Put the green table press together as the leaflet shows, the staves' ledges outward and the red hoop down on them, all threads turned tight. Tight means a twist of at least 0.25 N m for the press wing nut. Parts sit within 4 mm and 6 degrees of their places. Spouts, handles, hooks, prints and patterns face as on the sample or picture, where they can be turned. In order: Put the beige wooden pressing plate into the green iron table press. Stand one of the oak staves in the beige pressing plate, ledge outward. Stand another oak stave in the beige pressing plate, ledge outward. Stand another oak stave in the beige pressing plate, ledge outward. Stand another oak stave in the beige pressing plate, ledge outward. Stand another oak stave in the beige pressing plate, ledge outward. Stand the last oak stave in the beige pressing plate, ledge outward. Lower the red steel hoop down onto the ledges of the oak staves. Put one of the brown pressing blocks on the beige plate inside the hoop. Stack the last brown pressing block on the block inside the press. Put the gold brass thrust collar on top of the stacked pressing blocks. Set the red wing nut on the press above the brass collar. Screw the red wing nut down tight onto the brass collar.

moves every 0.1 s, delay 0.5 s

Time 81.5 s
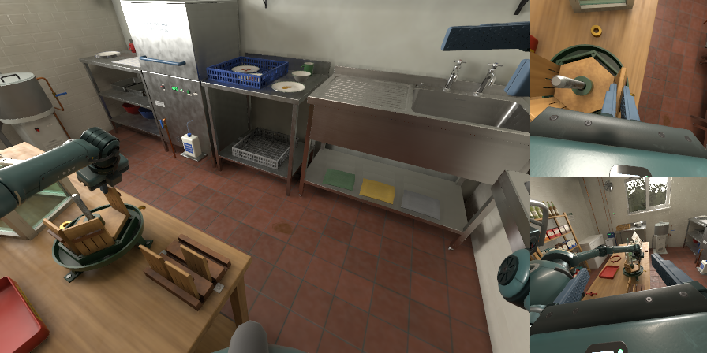C539 R541508301402507521521496598110e599579287 L379615377456587524548500588009e395555290 E497539

hold
hold
L501503500500500500515
hold
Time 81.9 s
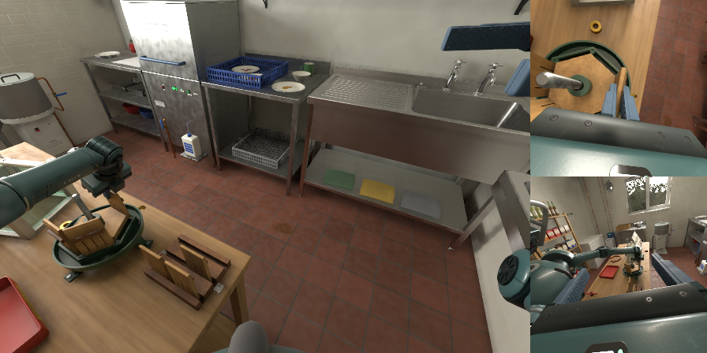C539 R541508301402507521521496598110e599579287 L379621377456587524548500588009e396558291 E497539

L500502500
hold
hold
hold
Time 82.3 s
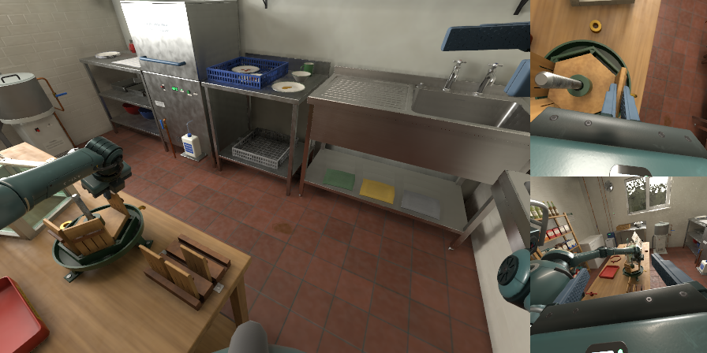C539 R541508301402507521521496598110e599579287 L379621377457587524548500588009e396558291 E497539

L500493500
L501484501500500500504
L503469504
L509462506500500500504
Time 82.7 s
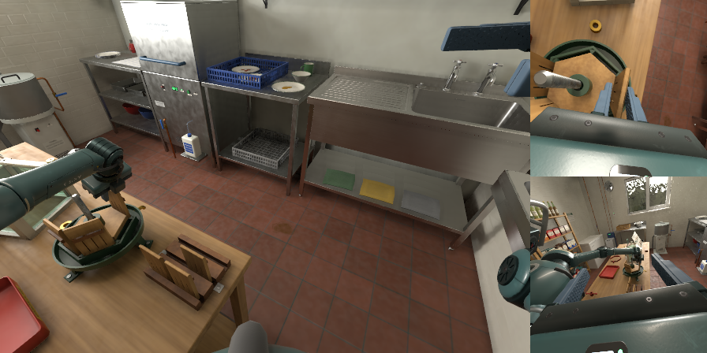C539 R541508301402507521521496598110e599579287 L379621377457587524548499588024e396558291 E497539

L525464511
L540474513499500500503
L549485503
L551494488
L547503474
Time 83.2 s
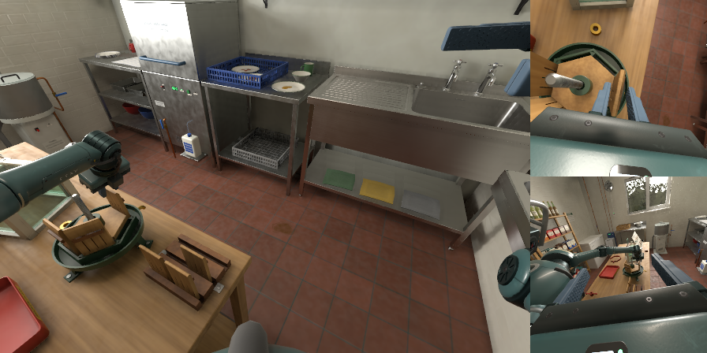C539 R541508301402507521521496598110e599579287 L380615377456587524548499588028e395555290 E497539

L542508465500500500505
L536513459
L532516456e486507488
L526520454
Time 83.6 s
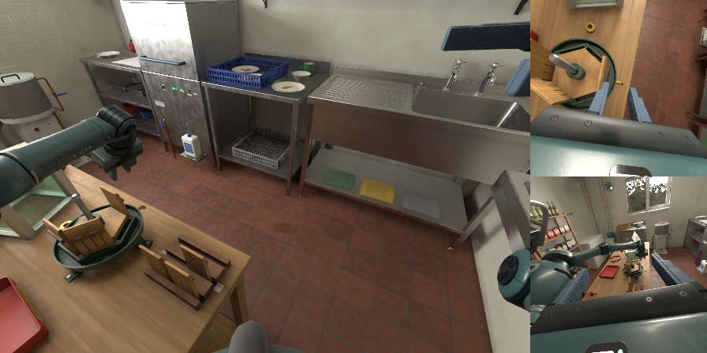C539 R541508301402507521521496598110e599579287 L394603381457587524548500588034e400550295 E497539

L521522452
L516525450
L511524451
L507521459
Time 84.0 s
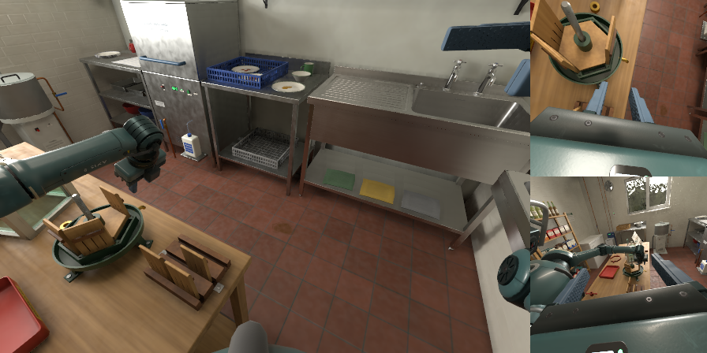C539 R541508301402507521521496598110e599579287 L412605368456587524548500588039e396553292 E497539

L504516469
L502512480
L501507489
L500503494
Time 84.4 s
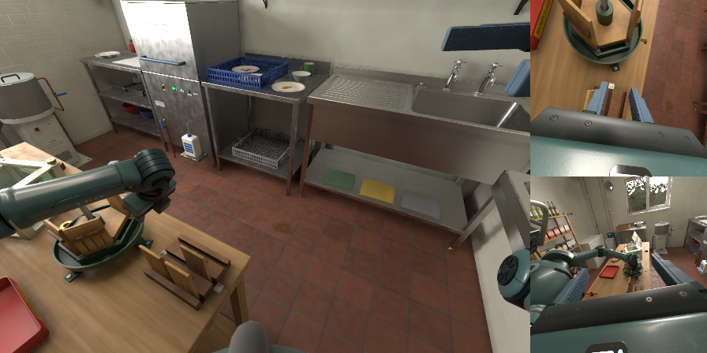C539 R541508301402507521521496598110e599579287 L422614348456587524548500588039e390557286 E497539

L500502497
L500501499500500501500
hold
hold
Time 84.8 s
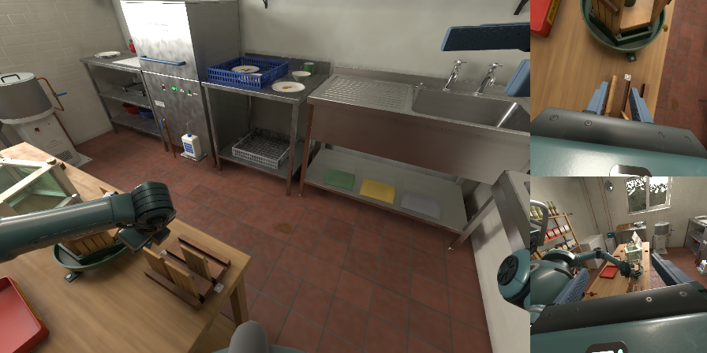C539 R541508301402507521521496598110e599579287 L424621334456587524548500588039e386561280 E497539

hold
hold
hold
L500507500
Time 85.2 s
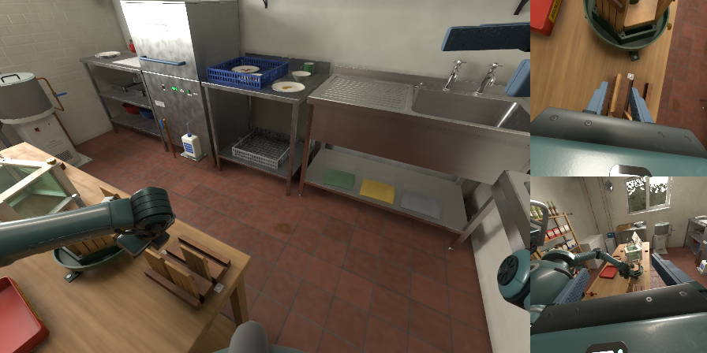C539 R541508301402507521521496598110e599579287 L424622332456587524548500588039e386561280 E497539

L499514499500500499492
L499519499
L499520499500500500489
L501520500e504505502
L500516500
L500509501
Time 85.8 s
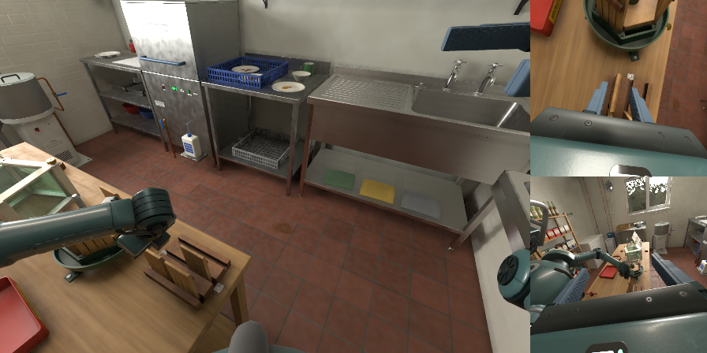C539 R541508301402507521521496598110e599579287 L424622333456586524548500588039e386562280 E497539

hold
hold
L501500500500500500475
hold
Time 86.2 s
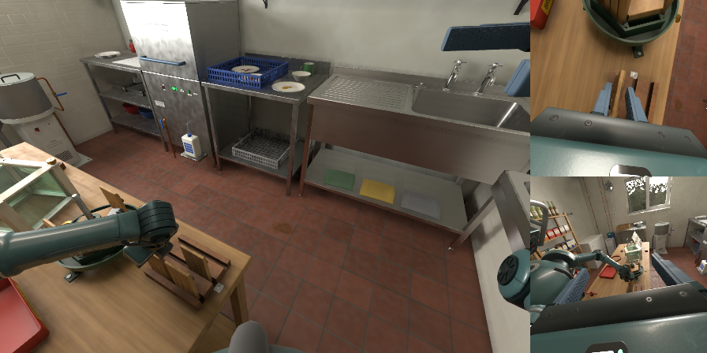C539 R541508301402507521521496598110e599579287 L424631332456587524548500588025e387565280 E497539

hold
hold
hold
hold
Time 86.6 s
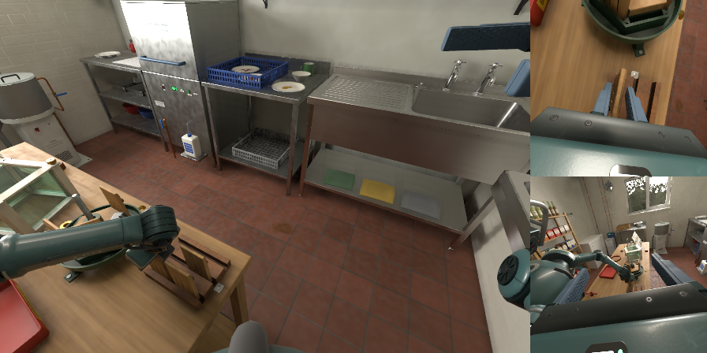C539 R541508301402507521521496598110e599579287 L424633332456587524548500588025e387565280 E497539

hold
hold
L500493499
L499484500
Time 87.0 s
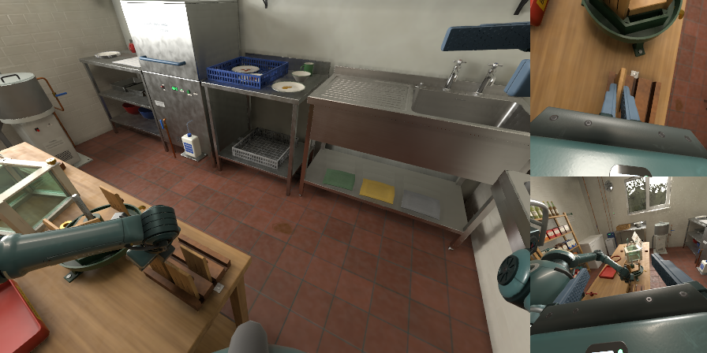C539 R541508301402507521521496598110e599579287 L424633332456587524548500588009e388565280 E497539

L499471501500502500500
L498463502500504500500
L494463506500509500500
L490467511500515500500
L487471513500518500500
L486473514500518500500
L486476514500518500500
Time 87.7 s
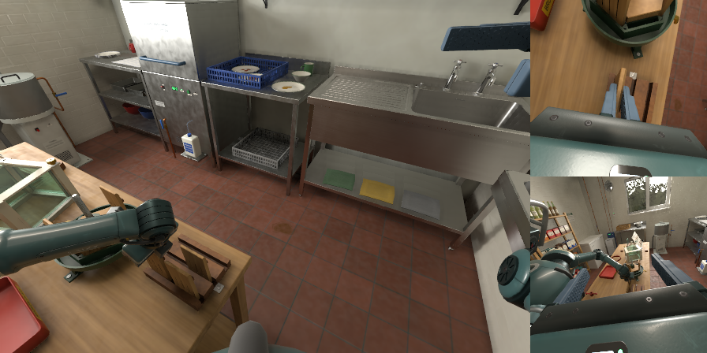C539 R541508301402507521521496598110e599579287 L424627332457587524549500587009e386563280 E497539

L485478514500518501500
L483481516501518501500
L481485518501518500500
L479491519500518500500
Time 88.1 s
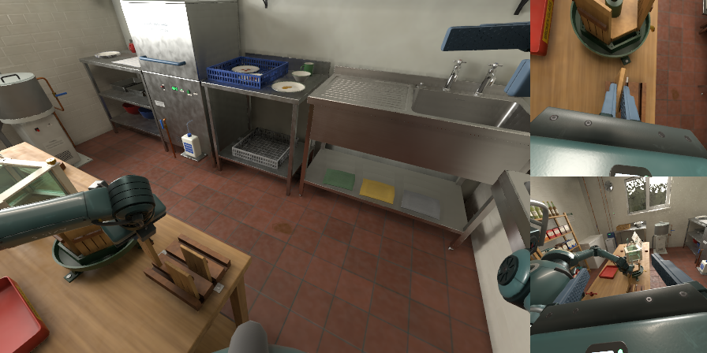C539 R541508301402507521521496598110e599579287 L420613336462587532564500576009e380555276 E497539

L477496521500518500500
L476501521500518500500e495494491
L477505521500518500500
L477508520500518501500
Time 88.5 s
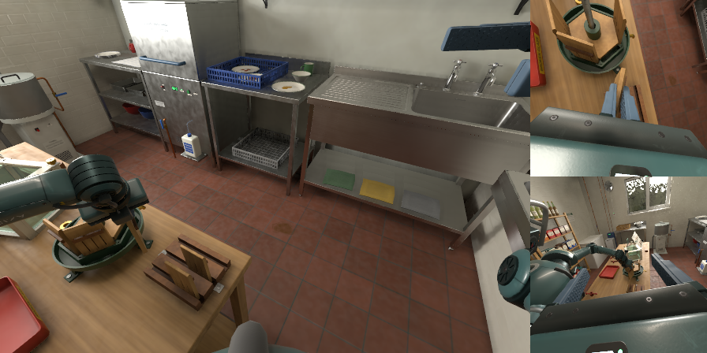C539 R541508301402507521521496598110e599579287 L414603342471587541582500557009e375550269 E497539

L479510519500518501500
L482510516501515500500
L487508512501511500500
L492505507500507501500
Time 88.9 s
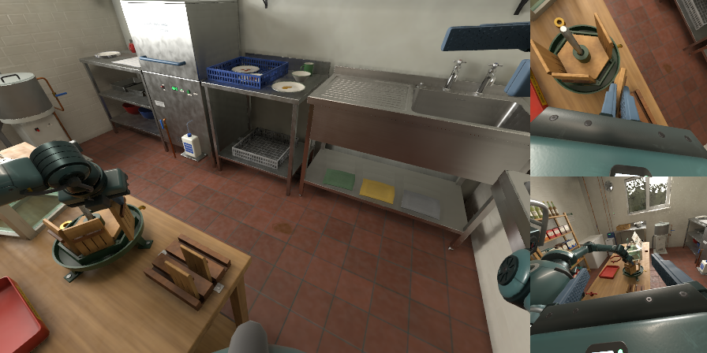C539 R541508301402507521521496598110e599579287 L405601351483587547594500534009e372547264 E497539

L496503504500504500500
L498502501500502500500
hold
L500500500
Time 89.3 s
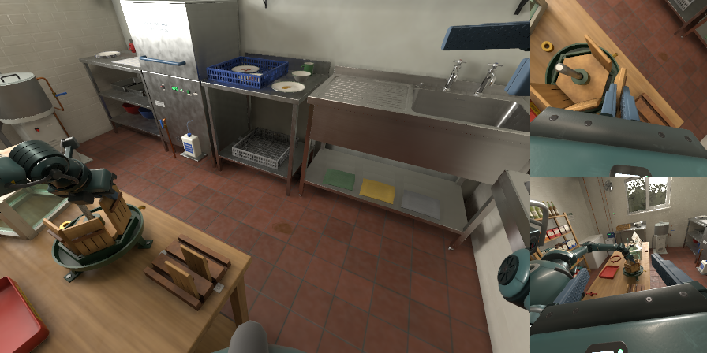C539 R541508301402507521521496598110e599579287 L396605359495587549600500510009e371548263 E497539

hold
hold
hold
L496504500
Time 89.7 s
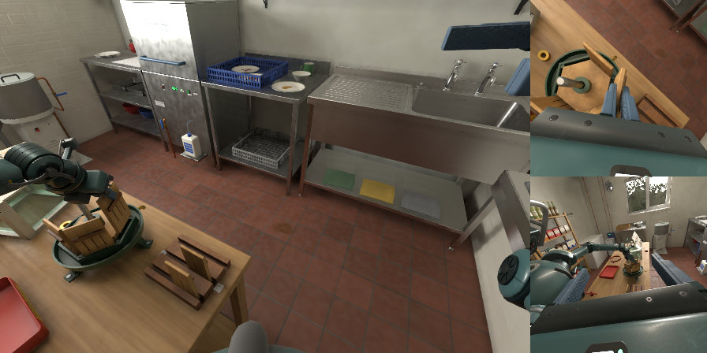C539 R541508301402507521521496598110e599579287 L393607361499587550600500503009e371548263 E497539

L492508500499501499500
L493513500
L495515500
L499516500
L499515499
L499514500
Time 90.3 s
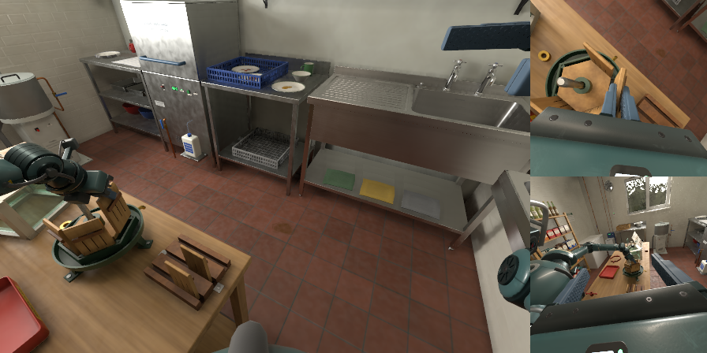C539 R541508301402507521521496598110e599579287 L393607361499587550600500503009e372548263 E497539

L500514500
L500512500
L500510500
hold
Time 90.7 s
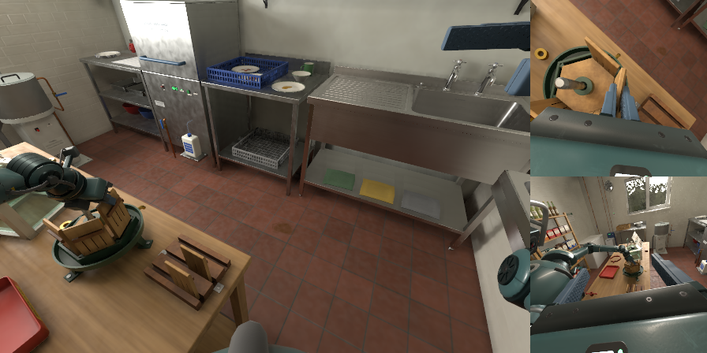C539 R541508301402507521521496598110e599579287 L391614361500587549600499502009e372550263 E497539

hold
hold
L500502500500500499515
hold
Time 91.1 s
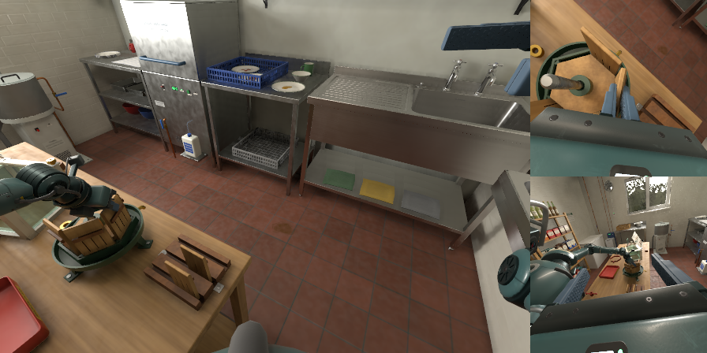C539 R541508301402507521521496598110e599579287 L390619361500587549600499502009e373552264 E497539

hold
hold
hold
hold
hold
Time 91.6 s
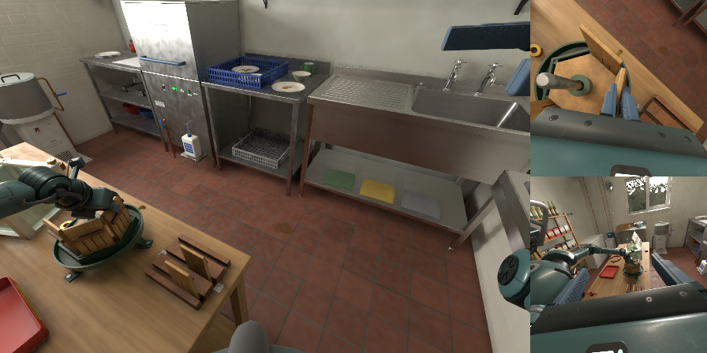C539 R541508301402507521521496598110e599579287 L390620361500587550600499502009e373553264 E497539

hold
L500500500
hold
hold
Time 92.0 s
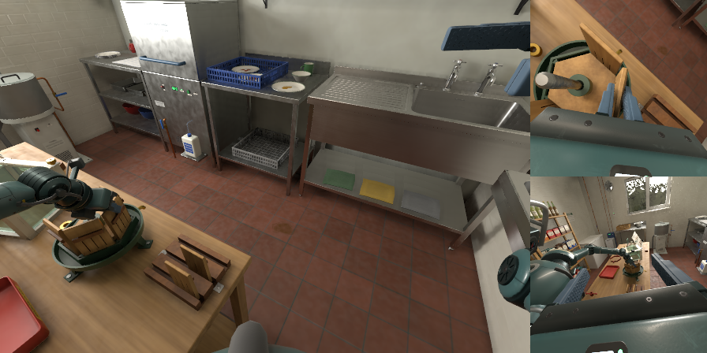C539 R541508301402507521521496598110e599579287 L390621361500587549600499502021e373553264 E497539

L500492500
L500483500500500501504
L501470500500502501500
L502463499500505500500
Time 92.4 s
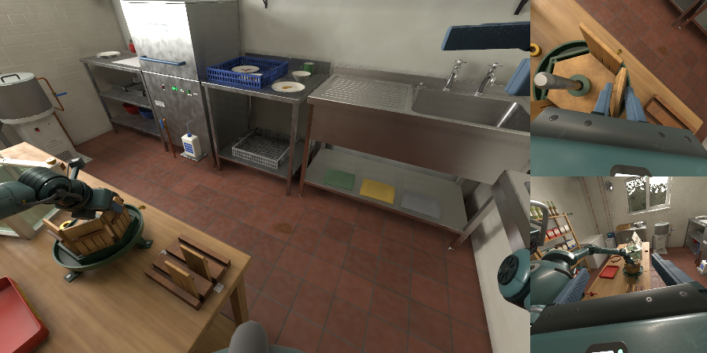C539 R541508301402507521521496598110e599579287 L390621361500587550600499502024e373553264 E497539

L506467498500511500500
L510479496500516500503
L514488495500519500500e498492498
L516491494500519500500e498493497
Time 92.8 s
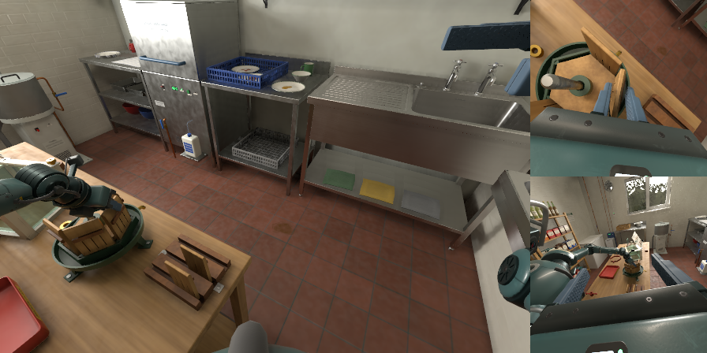C539 R541508301402507521521496598110e599579287 L391617361500587550600499502028e372552263 E497539

L519494493500519500500e499498498
L520498492500519500500
L521500491500519500500
L522500491500519500503
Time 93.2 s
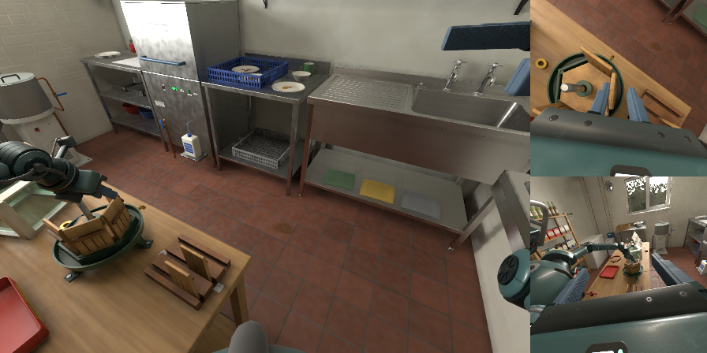C539 R541508301402507521521496598110e599579287 L393605360507587549599499487031e371548261 E497539

L523501491500519500500
L523503490500520500500
L524504489500520500500
L524504489500519500500
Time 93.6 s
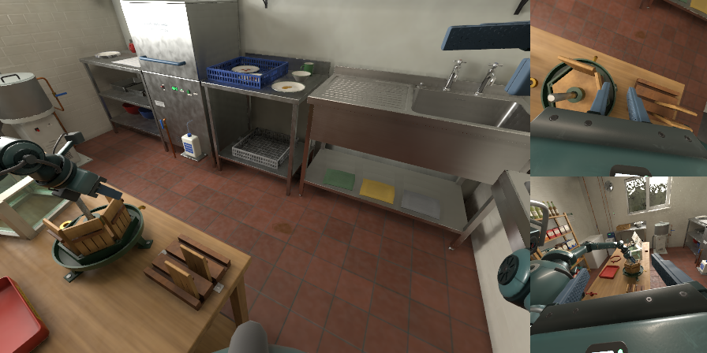C539 R541508301402507521521496598110e599579287 L400602357520587545592499461031e370547260 E497539

L524505489500519500500
L523505490500519500503
L523506489500519500500
L523507489500519500500
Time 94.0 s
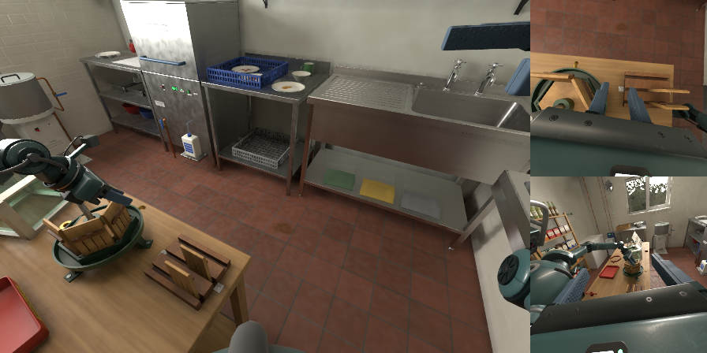C539 R541508301402507521521496598110e599579287 L410603353532587538577500437034e371548261 E497539

L523508489500519500500
L522508490500519500500
L522508489500519500500
L522509489500519500500
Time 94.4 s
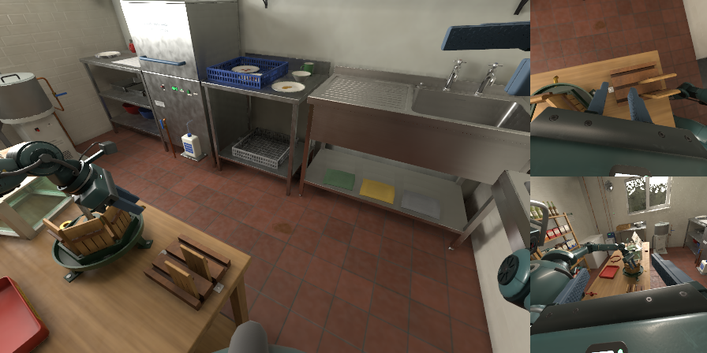C539 R541508301402507521521496598110e599579287 L420605349541587528556500417037e372549263 E497539

L521509489500519500500
L520510489500519500500e509503513
L520511489500519500500
L520511490500518500503
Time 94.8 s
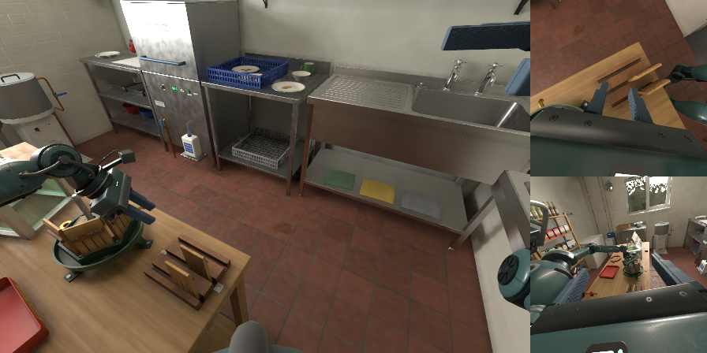C539 R541508301402507521521496598110e599579287 L429608344547587516531500405037e374552267 E497539

L520512490500518500500
L519512490500519500500
L518512490500519501500
L517512490500518501500
